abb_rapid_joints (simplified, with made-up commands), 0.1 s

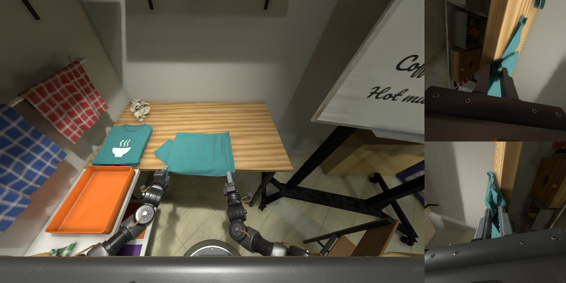R joints 4 7 -58 69 52 7 -84, 517 -96 5, 100 9 -4, -1 -31 -95, 14. L joints -1 24 -36 93 27 -24 -66, 546 265 11, 91 1 -41, 41 0 91, 20. Torso joints 841. Base. Head 0 49. Camera 128 0 734, 66 0 -75, 0 -100 0
T_ROB_R: MoveAbsJ [4.4,6.6,-58.2,68.6,52.4,7.4,-83.9], v10, fine, tool0;
T_ROB_R: g_MoveTo 14.1;
T_ROB_L: MoveAbsJ [-0.6,23.5,-36.0,93.0,27.1,-24.2,-66.0], v10, fine, tool0;
T_ROB_L: g_MoveTo 20.1;
Set_torso [840.9];
Set_base [0.0,0.0,0.0];
Set_head [0.0,48.8];

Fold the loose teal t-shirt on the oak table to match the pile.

T_ROB_R: MoveAbsJ [4.3,6.3,-58.0,67.4,52.4,8.1,-83.3], v50, fine, tool0;
T_ROB_R: g_MoveTo 8.1;
T_ROB_L: MoveAbsJ [-0.9,23.7,-36.0,93.6,27.2,-24.5,-66.2], v30, fine, tool0;
T_ROB_L: g_MoveTo 10.5;
Set_base [-0.1,0.0,0.0];
